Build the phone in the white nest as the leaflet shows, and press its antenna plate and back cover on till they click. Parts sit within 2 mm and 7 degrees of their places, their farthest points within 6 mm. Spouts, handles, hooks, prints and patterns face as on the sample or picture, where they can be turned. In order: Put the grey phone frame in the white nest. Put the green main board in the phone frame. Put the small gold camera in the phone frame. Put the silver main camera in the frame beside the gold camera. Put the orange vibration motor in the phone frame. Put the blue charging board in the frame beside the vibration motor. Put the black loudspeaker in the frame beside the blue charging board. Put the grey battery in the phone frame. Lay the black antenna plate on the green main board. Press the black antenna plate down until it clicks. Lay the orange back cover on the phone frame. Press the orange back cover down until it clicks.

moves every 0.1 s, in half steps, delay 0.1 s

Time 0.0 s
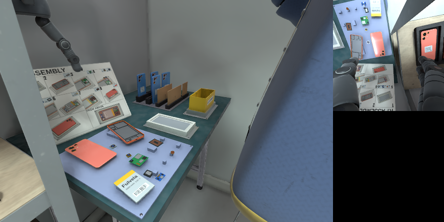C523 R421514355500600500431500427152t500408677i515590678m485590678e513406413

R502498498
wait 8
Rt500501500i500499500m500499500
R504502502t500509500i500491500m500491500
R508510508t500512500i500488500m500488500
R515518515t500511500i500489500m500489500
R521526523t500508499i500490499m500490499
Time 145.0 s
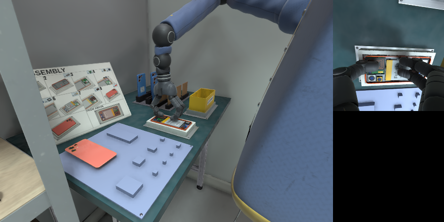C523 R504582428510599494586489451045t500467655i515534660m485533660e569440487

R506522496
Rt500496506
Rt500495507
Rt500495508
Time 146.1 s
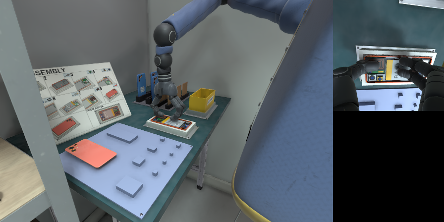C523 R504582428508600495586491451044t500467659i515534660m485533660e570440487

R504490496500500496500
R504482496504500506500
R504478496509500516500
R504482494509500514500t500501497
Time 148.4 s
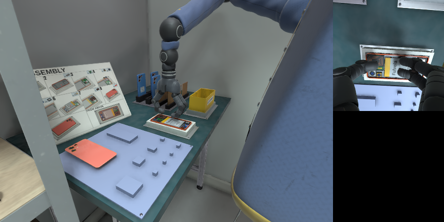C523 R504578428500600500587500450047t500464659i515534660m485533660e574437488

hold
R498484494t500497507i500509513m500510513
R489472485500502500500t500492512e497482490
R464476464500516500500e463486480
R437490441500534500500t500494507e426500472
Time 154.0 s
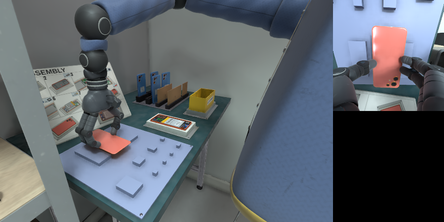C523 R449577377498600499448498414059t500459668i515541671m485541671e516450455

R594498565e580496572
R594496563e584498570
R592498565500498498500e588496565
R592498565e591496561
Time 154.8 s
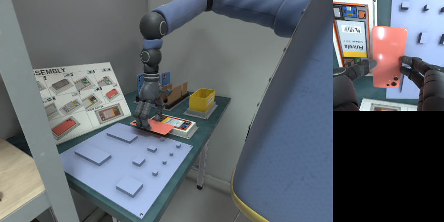C523 R489576406498600498450498413059t500459668i515541671m485541671e554448483

R577498552e592504539
R558502541e574508530
R535506524e545508518
R515508509
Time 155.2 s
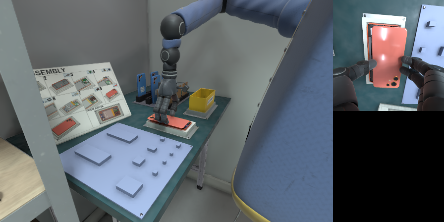C523 R505577418498600498451498413059t500459668i515541671m485541671e573448491

hold
hold
hold
R502498498
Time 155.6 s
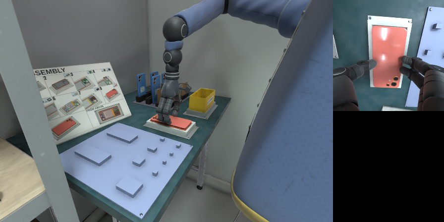C523 R507578420499600499451499413059t500459668i515541671m485541671e575449492

hold
hold
hold
hold
hold
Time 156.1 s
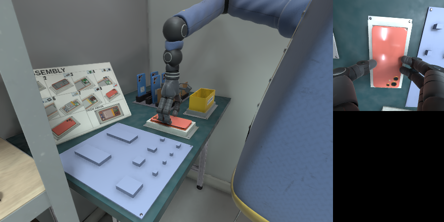C523 R507578420499600499451499413059t500459668i515541671m485541671e575449492

hold
R500496496
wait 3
R500500496
R502500496
R502502496500502500500
R502502496
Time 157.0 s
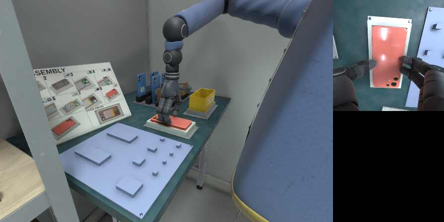C523 R507578419499600499451499413059t500459668i515541671m485541671e575449492

hold
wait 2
Rt500511497i500492498m500492498
R500496496t500505501i500496500m500496500
R500494496t500498504i500502503m500502503
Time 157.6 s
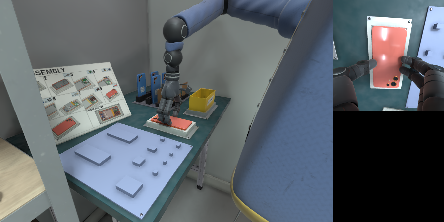C523 R507579419499600499450499413059t500459668i515541671m485541671e575449492

R500492496t500496504i500504503m500504503
R500490498t500495503i500505503m500505503
R500490498t500496502
R500490498i500501501m500501501
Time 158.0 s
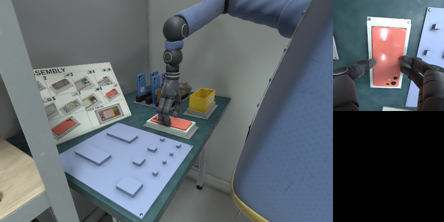C523 R507578419499600499450499413065t500456672i515543674m485544674e575449492

R500490498
Rt500501500i500499500m500499500
hold
hold
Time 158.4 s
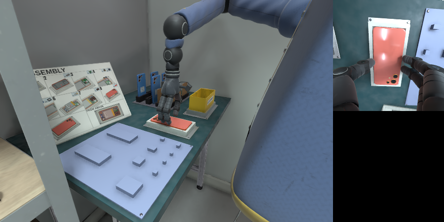C523 R507576419499600499450499413069t500453674i515545675m485545675e576448492

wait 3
Rt500505493i500492487m500492487
R502500496t500511487i500488485m500488485
Rt500511489i500495495m500495495
R500502498t500504499i500501503m500501503
R500502500t500495503i500499497m500499497
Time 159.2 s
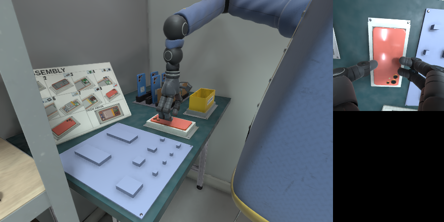C523 R508577419499600499450499413048t500464663i515534663m485534663e575448492

R500504500t500497499i500498494m500498494
Rt500501494i500498494m500498494
R500502498t500504494i500498498m500498498
R500500498502500500500
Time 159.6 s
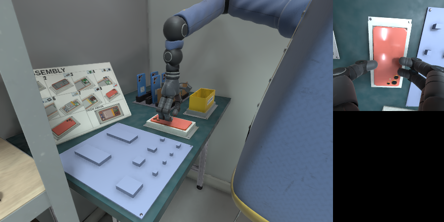C523 R508578420499600499450499413048t500463662i515534661m485534661e575449492

R500500498t500502499
Rt500500502i500497499m500497499
Rt500501500i500500499m500500499
Ri500498499m500498499
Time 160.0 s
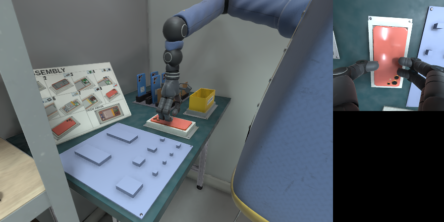C523 R507578420499600500450499413043t500466660i515531660m485531660e575449492

Ri500501501m500501501
R502500496i500501501m500501501
R502510496
R500520498
R500518498
R500512498
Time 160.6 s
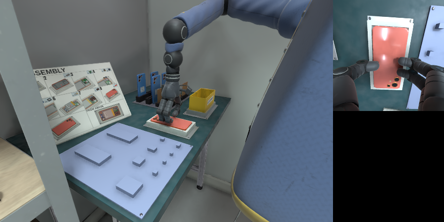C523 R508581420499600499450499413043t500467659i515532660m485532660e574451492

R500508496
R500510496e498510502
R500514498e498510502
R500518498i500501501e500512504
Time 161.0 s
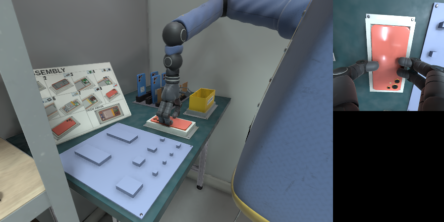C523 R508582420499600500450499413043t500466658i515531659m485531660e573452493

R500520498m500501501
R500524498t500501502i500502502
Rm500502502
Ri500502503
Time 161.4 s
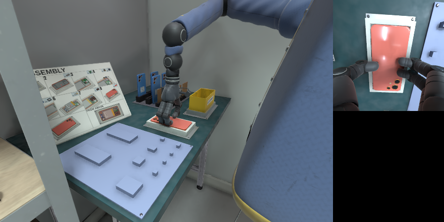C523 R508583420499600500450499413043t500466657i515532658m485532658e573452492

Rt500501503m500502503
Rt500502504i500502504
Rt500502502i500501502m500501502
Rt500503501i500499501m500499501
Rt500504501i500498501m500498501
R500516496t500504501m500498501
R502506496t500503501
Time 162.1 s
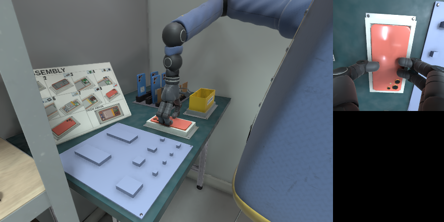C523 R507583420499600500450500413039t500469656i515530657m485530658e573452492

R502496496
R502484496t500500501
R502476496t500499501
R502472496502500498500t500497502i500502501m500502501
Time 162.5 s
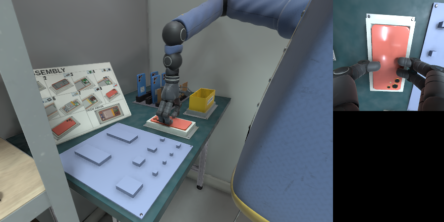C523 R507581420499600499450499413038t500470657i515530659m485530659e574452492

R500482496t500497501
hold
hold
hold
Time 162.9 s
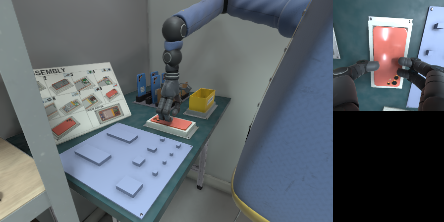C523 R507578420500600500450500413043t500467658i515532660m485532660e574449492

hold
R502498496
hold
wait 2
R500484498t500496504i500508508m500508508
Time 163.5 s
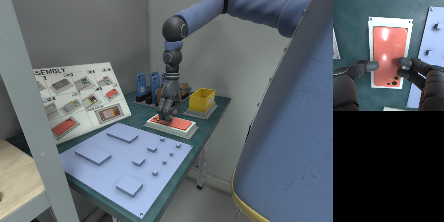C523 R508578420500600500450500413043t500467658i515532660m485532660e574449492

R500466496t500491513i500515518m500515518
R504444492t500478518i500517515m500517515e522460493
R509428485t500473513i500519508m500519508e525446489
R521424473t500471506i500527503m500527503
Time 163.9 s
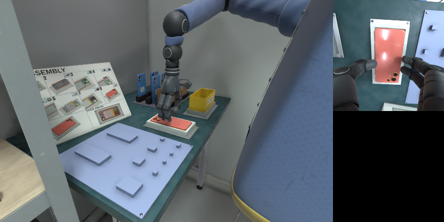C523 R508572420500600500450500414067t500456671i515546675m485546675e576444491

R528430460t500473501i500526502m500526502
R534440454t500472500i500527502m500526502
R534444454t500482500i500522499m500521499
R528456460i500514499m500514499
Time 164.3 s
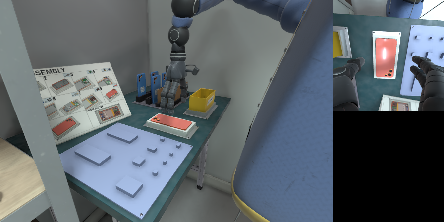C523 R513557413500600500450500414134t500420677i515577679m485577679e579433488

R518470471t500496499
R509486483t500497499e508488496
Re508494500
Rt500499500
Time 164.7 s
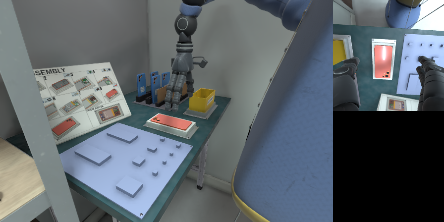C523 R518551407500600500450500414152t500409677i515591678m485591678e580428485

hold
hold
hold
hold
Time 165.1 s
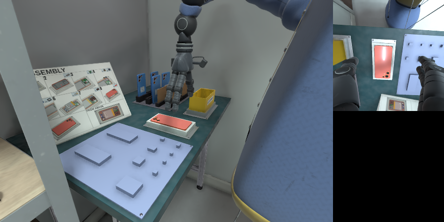C523 R518551407500600500450500414152t500408676i515591678m485591678e581427485

hold
hold
hold
hold
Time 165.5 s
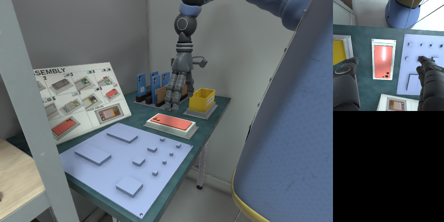C523 R518551407500600500450500414152t500408677i515591678m485591678e581427485

hold
hold
hold
hold
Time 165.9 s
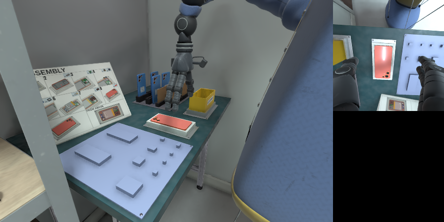C523 R518551407500600500450500414152t500408677i515591678m485591678e581427485

done
